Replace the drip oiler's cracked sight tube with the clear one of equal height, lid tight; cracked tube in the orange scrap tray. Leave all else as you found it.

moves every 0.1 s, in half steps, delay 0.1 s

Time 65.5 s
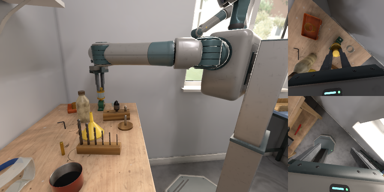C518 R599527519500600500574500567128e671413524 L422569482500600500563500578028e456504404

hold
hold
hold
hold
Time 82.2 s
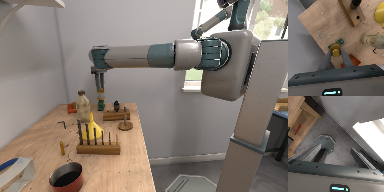C518 R599527519500600500574500567128e672414523 L422569482500600500483500401040e456508404

L502498500500350500500
L502498500500350500500
L502498500500348500500
L504498498500348500500
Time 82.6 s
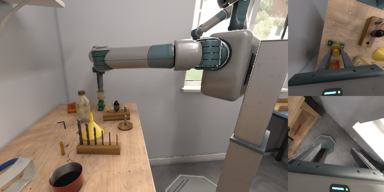C518 R599527519500600500574500567128e672414523 L422569482500600500561500421040e456509404

L504498498500348500500
L502498498500358500500
L502496498500396500500
L502498498500440500500
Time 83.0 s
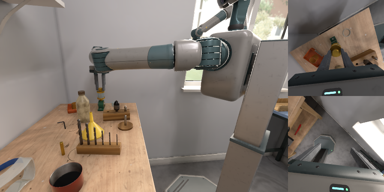C518 R599527519500600500574500567128e672414523 L422569482500600500599500489040e456510404

hold
hold
hold
hold
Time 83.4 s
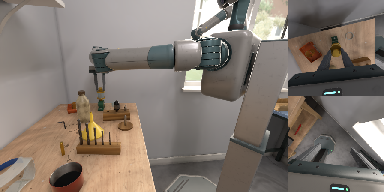C518 R599527519500600500574500567128e672414523 L422569482500600500600500507040e456511404

L504498500500546500460
L504498500500592500500
L502496500500628500500
L504496500500644500500
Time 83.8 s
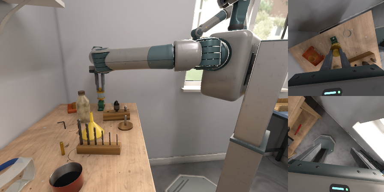C518 R599527519500600500574500567128e672414523 L422570482500600500598500479028e456510404

L504496500500650500500
L504496500500650500500
L504496500500650500500
L504496500500650500500
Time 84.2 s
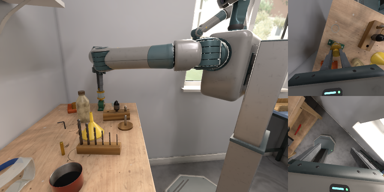C518 R599527519500600500574500567128e672414523 L422570482500600500552500415028e456509404

L504496498500652500500e500484508
L504496498500652500500
L504496498500652502500
L504496498500650502500
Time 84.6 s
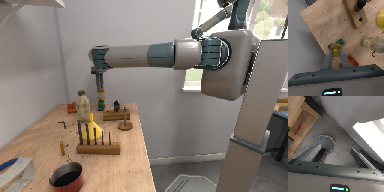C518 R599527519500600500574500568128e671414524 L422570482500600500472500404028e456507404

L504496498500650502500
L504496498500650500500
L504496498500652500500
L504496498500652500500
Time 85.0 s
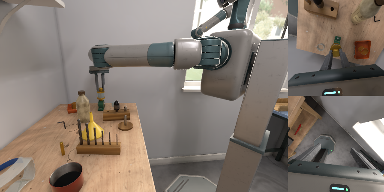C518 R599527519500600500574500567128e671413524 L422570483500600500410500456028e456506404

L504496498500652502500
L504496498500650502500
L504496498500650500500
L504496498500650500500
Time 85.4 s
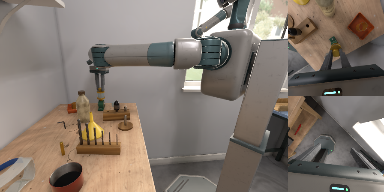C518 R599527519500600500574500567128e671413524 L422570482500600500407500536028e456506404

L504496498500652500500
L504496498500652500500
L504496498500652500500
L504496498500650500500
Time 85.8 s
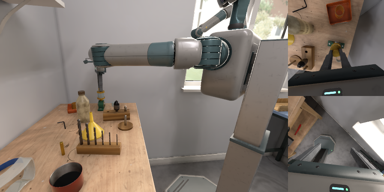C518 R599527519500600500574500567128e671413524 L422570482500600500464500593028e456505404

L502496498500650500500
L502496498500650500500
L502496498500652500500
L504496500500644500500
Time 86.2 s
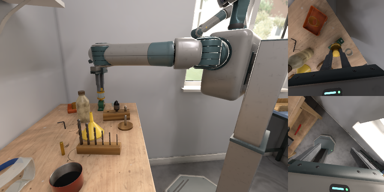C518 R599527519500600500574500567128e671413524 L422570482500600500545500589028e456505404

L504496500500606500500
hold
hold
hold
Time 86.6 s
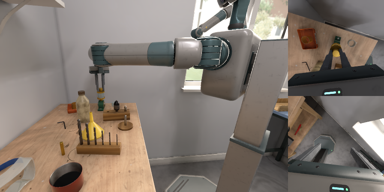C518 R599527519500600500574500567128e671413524 L422570482500600500585500553028e456504404

hold
hold
L504496500502454500512
L504496500502408500500
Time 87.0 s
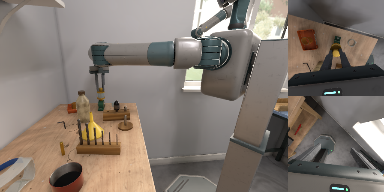C518 R599527519500600500574500567128e671413524 L422570482500600500585500552028e456504404

L504496500500372500500
L502498498500358500500
L502500498500352500500
L500500498500350500500
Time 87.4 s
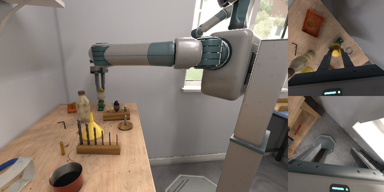C518 R599527519500600500574500567128e671413524 L422569483500600500535500594040e456505404

L502498498500350500500
L502498498502350500500
L502498498502350500500
L502498498500348500500e502500506
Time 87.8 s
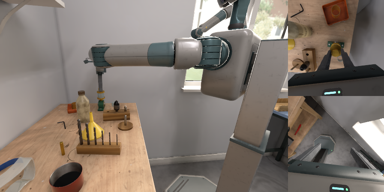C518 R599527519500600500574500567128e671413524 L422570483500600500464500593040e456506404

L502498498500348500500
L502496498500348500500
L502498498500350500500
L502498498500350500500
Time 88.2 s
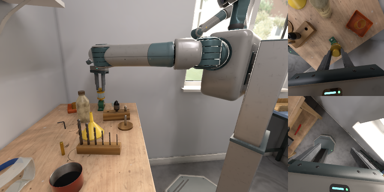C518 R599527519500600500574500567128e671414524 L422570482500600500403500526040e456506404

L502498498500350500500
L502498498502350500500
L504496500502350500500
L504496500500348500500
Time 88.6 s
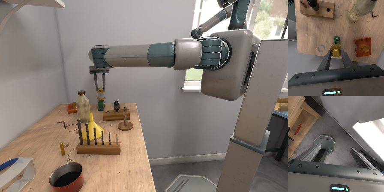C518 R599527519500600500574500567128e671414524 L422570482500600500415500447040e456507404

L502496500500348500500
L502498500500348500500
L502498498500350500500
L502498498500350500500
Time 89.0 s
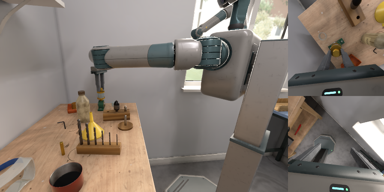C518 R599527519500600500574500567128e671414524 L422570483500600500483500402040e456508404

L502498498500350500500
L502498498500350500500
L504498498500350500500
L504498498500348500500
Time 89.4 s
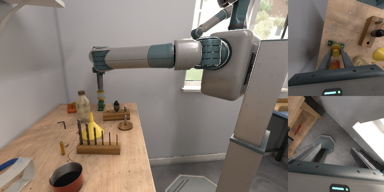C518 R599527519500600500574500567128e671414524 L422570482500600500561500420040e456509404

L502498500500348500500
L502498500500356500500
L502498498500396500500e502500506
L504498498500440500500
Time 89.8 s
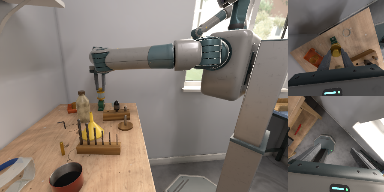C518 R599527519500600500574500567128e671414524 L422570482500600500598500481040e456510404

hold
hold
hold
hold
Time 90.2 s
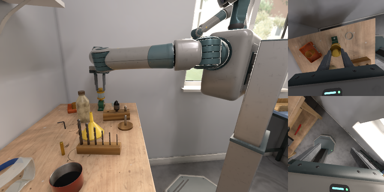C518 R599527519500600500574500567128e671413524 L422570482500600500600500507040e456510404

L502498498500546500460
L502498498500592500500
L500498498500628500500
L504498500500644500500
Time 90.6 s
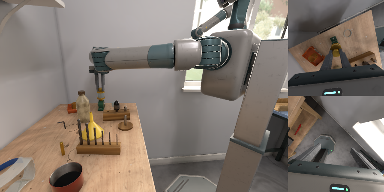C518 R599527519500600500574500567128e671413524 L422570482500600500599500488029e456510404

L504498500500650500500
L504498498500650500500
L504498498500650500500
L504498498500650500500
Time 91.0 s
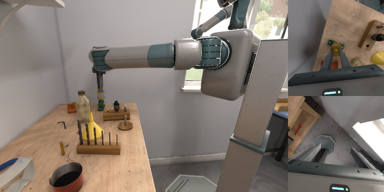C518 R599527519500600500574500567128e671413524 L422570482500600500552500414029e456509404

L504498498500652500500
L504498498500652502500
L504498498500652502500
L504498498500650502500
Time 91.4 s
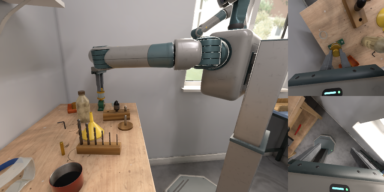C518 R599527519500600500574500567128e671413524 L422570482500600500471500404029e456508404

L504498498500650502500
L504498498500650502500
L504498498500652500500
L504498498500652500500
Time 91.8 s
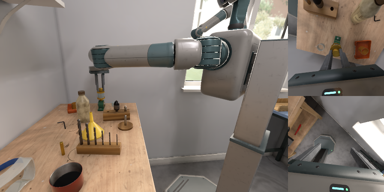C518 R599527519500600500574500567128e671413524 L422570482500600500415500447029e456507404

L504498498500652502500
L502498498500650502500
L502498498500650502500
L502498498500650502500
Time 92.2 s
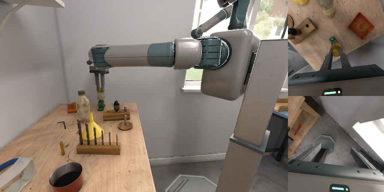C518 R599527519500600500574500567128e671413524 L422570482500600500407500537029e456506404

L502498498500652502500
L502498498500652502500
L502498498500652502500
L502498498500650502500
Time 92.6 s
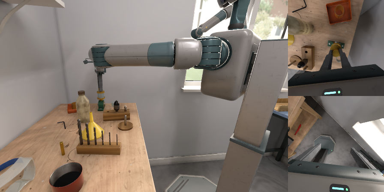C518 R599527519500600500574500567128e671413524 L422570482500600500465500594029e456506404

L502498498502650502500
L502498498502650500500
L502498498502652500500
L502498498502644500500
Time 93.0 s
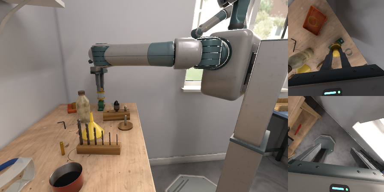C518 R599527519500600500574500567128e671413524 L422570482500600500545500589029e456505404

L502498498502606500500
L502496500500562500500
L502496500500530500500
hold
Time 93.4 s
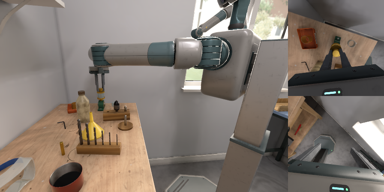C518 R599527519500600500574500567128e671413524 L422570482500600500583500555029e456505403

hold
hold
L502496498500458500512
L502496498500414500500
